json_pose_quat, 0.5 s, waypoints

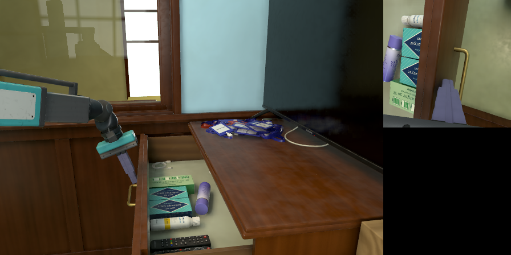R 733 101 739, 24 -24 -94, -66 67 -34, 0. Camera 91 -639 1205, 77 58 -28, 60 -80 -1
{"arm": {"position": [0.733, 0.101, 0.739], "rotation": [0.066, -0.377, 0.910, -0.158], "gripper": 0.000}}

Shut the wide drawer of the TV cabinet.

{"arm": {"position": [0.808, 0.024, 0.739], "rotation": [0.096, -0.370, 0.895, -0.229]}}
